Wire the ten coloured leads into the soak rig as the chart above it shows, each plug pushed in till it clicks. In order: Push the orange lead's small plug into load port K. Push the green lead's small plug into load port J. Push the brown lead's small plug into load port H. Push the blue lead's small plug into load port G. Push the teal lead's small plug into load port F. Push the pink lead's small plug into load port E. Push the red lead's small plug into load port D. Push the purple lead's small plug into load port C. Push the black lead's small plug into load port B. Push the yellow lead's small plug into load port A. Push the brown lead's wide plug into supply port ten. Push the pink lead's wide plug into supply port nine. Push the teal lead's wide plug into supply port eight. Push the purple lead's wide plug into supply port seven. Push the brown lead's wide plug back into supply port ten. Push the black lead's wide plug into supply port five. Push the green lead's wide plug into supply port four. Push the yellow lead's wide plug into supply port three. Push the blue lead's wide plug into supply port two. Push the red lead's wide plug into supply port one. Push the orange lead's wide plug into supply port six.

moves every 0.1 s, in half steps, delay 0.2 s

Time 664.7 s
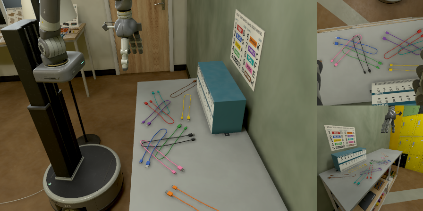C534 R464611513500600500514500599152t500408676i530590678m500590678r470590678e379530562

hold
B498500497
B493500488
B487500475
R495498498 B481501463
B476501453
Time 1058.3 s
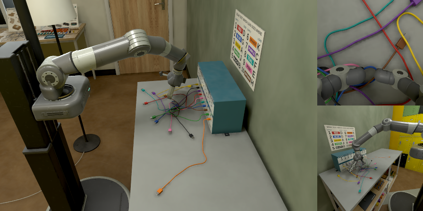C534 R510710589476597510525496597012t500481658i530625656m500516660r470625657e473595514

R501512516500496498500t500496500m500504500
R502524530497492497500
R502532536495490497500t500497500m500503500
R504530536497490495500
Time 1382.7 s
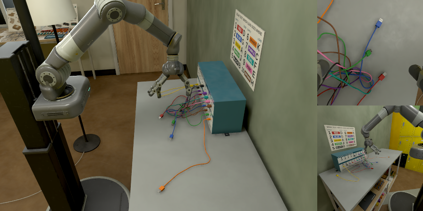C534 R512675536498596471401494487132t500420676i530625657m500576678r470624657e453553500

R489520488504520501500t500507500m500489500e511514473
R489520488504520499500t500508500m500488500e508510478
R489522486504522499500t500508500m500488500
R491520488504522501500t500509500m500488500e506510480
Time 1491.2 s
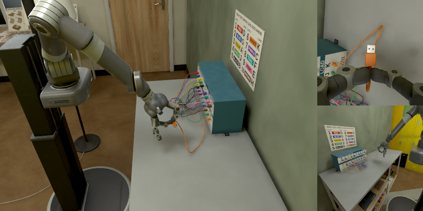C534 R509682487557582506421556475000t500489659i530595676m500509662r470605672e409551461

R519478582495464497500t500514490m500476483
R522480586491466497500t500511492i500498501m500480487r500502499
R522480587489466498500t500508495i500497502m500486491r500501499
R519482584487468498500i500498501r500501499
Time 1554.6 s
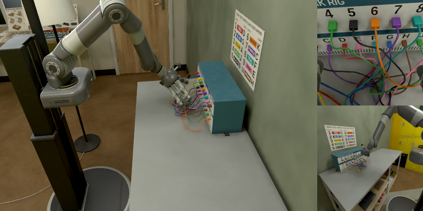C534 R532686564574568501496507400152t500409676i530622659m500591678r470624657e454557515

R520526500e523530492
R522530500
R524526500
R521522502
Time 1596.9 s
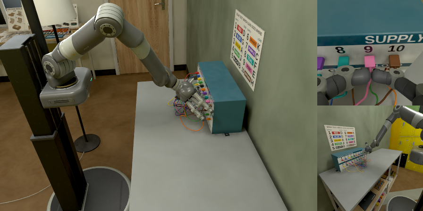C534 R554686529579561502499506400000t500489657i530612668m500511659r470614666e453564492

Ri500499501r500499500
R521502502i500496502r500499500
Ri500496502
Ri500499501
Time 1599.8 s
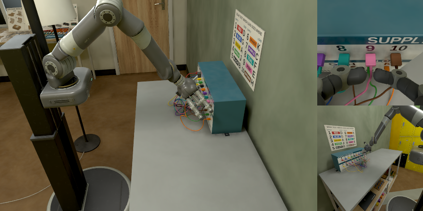C534 R553685529569572501499502400009t500482658i530622660m500515660r470624657e451556504

Rt500500501
Rt500504500m500496500
Rt500505500m500495500
R502502498t500505500m500495500
R502502498t500505500m500495500
Rt500504500m500495500
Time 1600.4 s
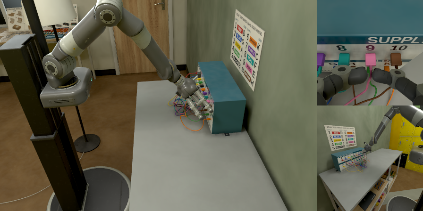C534 R553685529569572501499502400004t500485658i530621661m500512660r470624657e451556504

R504500499t500505499m500495500
R508500499t500500499m500494499
R512500500t500502498m500497498r500499501
R514500499t500503498i500501499m500496498r500494505
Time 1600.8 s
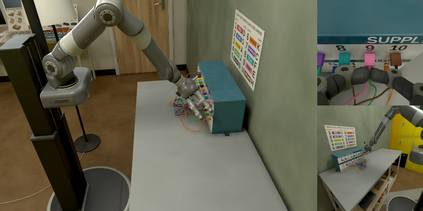C534 R553685529569572501499502400000t500488659i530621661m500508661r470624657e451557504

R516500501i500499501r500493506
R516500499i500498502m500496498r500492506
R516498499i500498501r500492506
hold
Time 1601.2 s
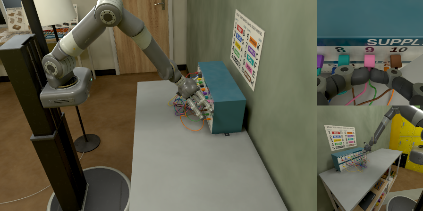C534 R554686529569572501499502400000t500488658i530619662m500508660r470620661e451557504

Ri500499501r500496503
Ri500495504r500497502
hold
Ri500499501
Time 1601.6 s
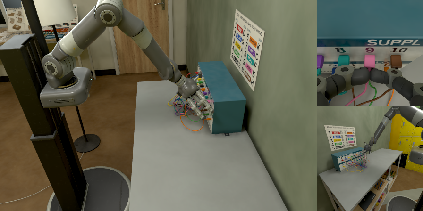C534 R554686529569572501499502400000t500488658i530617663m500509660r470612666e451557504

hold
R512500498
R506500499i500502499
R502500500t500501500i500503497m500498499r500503498
R496500501t500498500i500505496m500503500r500509493
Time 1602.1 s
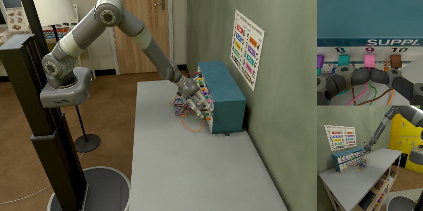C534 R554686529569572501500502400000t500488658i530615665m500509660r470611667e451557504

R494498501t500496500m500506500r500513490
R494498501t500496500i500506495m500506500
R494494499t500496500i500505496r500506495
R494488499t500498500i500505496
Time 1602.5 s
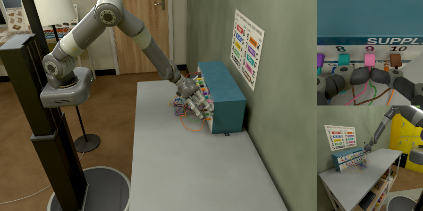C534 R553685529569572501499502400001t500486658i530618663m500511660r470618662e451556504

R492482499
R488478502i500503497
R486476503
R487474504i500503497m500499500
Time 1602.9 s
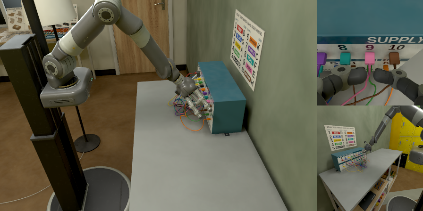C534 R551683529569572501499502400008t500483658i530623659m500515660r470624657e449554504

R487476506
R487478506
R489484506
R493488505
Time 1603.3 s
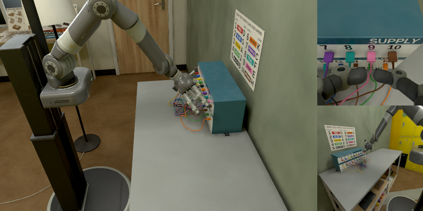C534 R548678530570572501499502400008t500483658i530622659m500515660r470624657e445549506

R497496505
hold
hold
hold
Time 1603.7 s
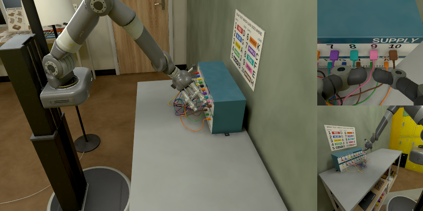C534 R546675531569572501499502400008t500483658i530622659m500514660r470624657e443547508

R493494505t500497500m500503500
R484492515502502498500t500496500m500504500
R475490531t500495500m500506500
R470492546t500497500m500504500
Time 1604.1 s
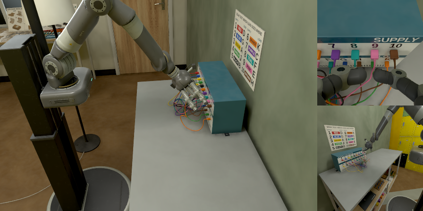C534 R546674532570572501499502400010t500482658i530622659m500515660r470624657e442546508

R467496565t500495500m500506500e495490527
R466500579502500498500t500497500m500503500e500496533
R469504587t500493500m500506500e506500544
R472506594t500496500m500502500e511504551
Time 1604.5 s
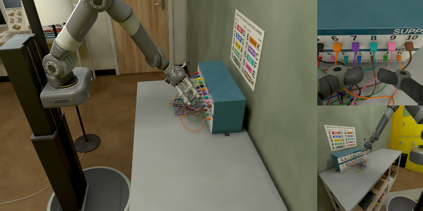C534 R539673544570571501498503400021t500477658i530622659m500522660r470624657e440544512

R479508595500502498500t500493501m500506500
R482510593t500497501m500503500
R485510586t500493501m500507500
R488510577502500498500t500497500m500502500
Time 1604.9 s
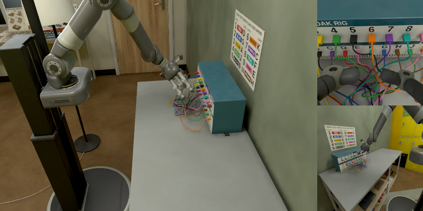C534 R533674565572570501498504400032t500471658i530622659m500527660r470624657e442545523

R493508562t500493501m500507501
R496506547t500498500m500502500
R497504531502500500500t500493504m500508505
R499502516502502498500t500494504m500506505
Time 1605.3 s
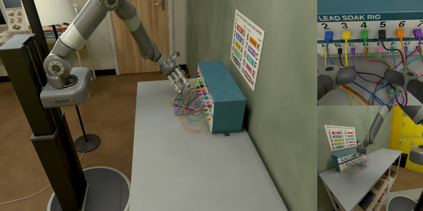C534 R531676580572569501498504400043t500466658i530622659m500532661r470624657e445548533

R499502506t500495504
hold
R500500500
hold
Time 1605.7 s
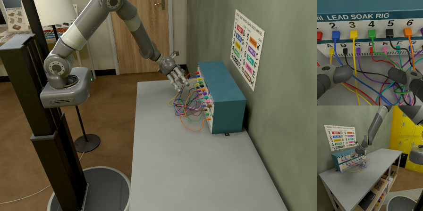C534 R531677584573568501497505400055t500460663i530622659m500538666r470624657e446550536

Rt500498502m500503505
R499500506t500497505
R499502514502500500500m500502504
R499504529t500496506m500503505e508512509
R499504541m500502504e509514517
R499504549t500496506m500505506
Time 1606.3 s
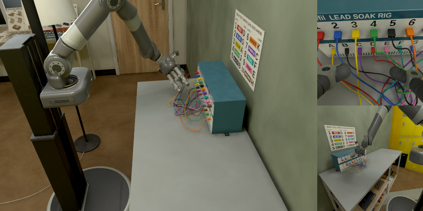C534 R531677586573568501497506400061t500457668i530622659m500542670r470624657e447550537

R496506554502500498500t500500502m500502503
R496506547t500495503m500505503
R499504537
R499502527t500493502m500506501
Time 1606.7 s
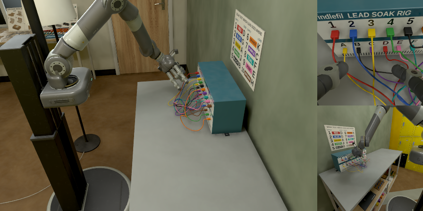C534 R530678596573568502497506400072t500452674i530622659m500547677r470624657e449554542

R499502516t500495501
hold
R500500500
hold
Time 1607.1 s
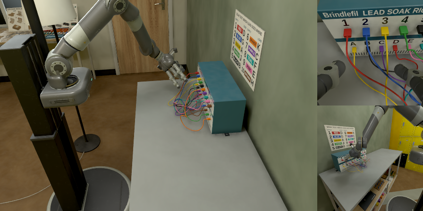C534 R530679602574567502497506400083t500446676i530622659m500552678r470624657e450556546

hold
R481466495t500496500m500504500
R457432489
R436406483t500488500m500512500e428424474
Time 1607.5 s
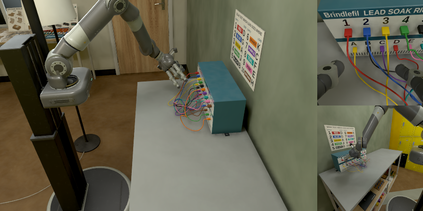C534 R530679602574567502497506400085t500445676i530622659m500553678r470624657e450556546

R427398479500502500500t500489500m500503500e409418468
R429402478t500492500m500507500
R431414480t500488500m500513500
R453444486t500482500m500521500
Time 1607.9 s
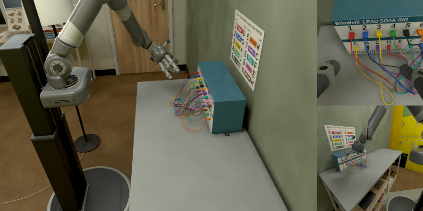C534 R517661599574567502497507400103t500436676i530622659m500562678r470624657e434540541

R482480493t500479500m500524499
Rt500486500m500516499
hold
R498498500t500495499
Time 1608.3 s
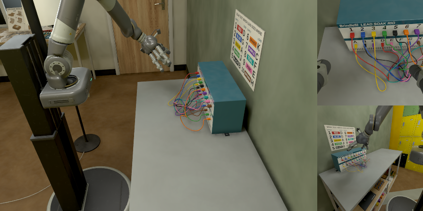C534 R507648596574567502496507400141t500418677i530622659m500582678r470624657e419531537

hold
hold
hold
hold
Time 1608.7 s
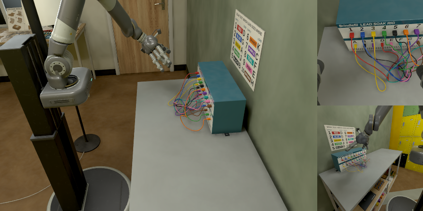C534 R507648596574567502496507400152t500410676i530622659m500590678r470624657e419531537

hold
hold
hold
hold
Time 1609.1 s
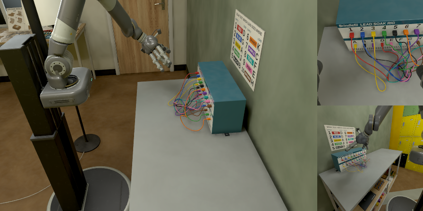C534 R507648596574567502496507400152t500408676i530622659m500590678r470624657e419531537

hold
hold
hold
hold
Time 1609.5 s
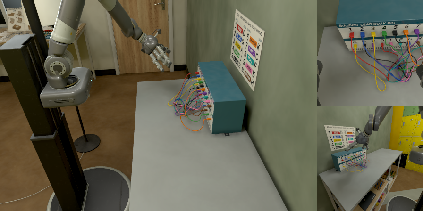C534 R507648596574567502496507400152t500408676i530622659m500590678r470624657e419531537

done
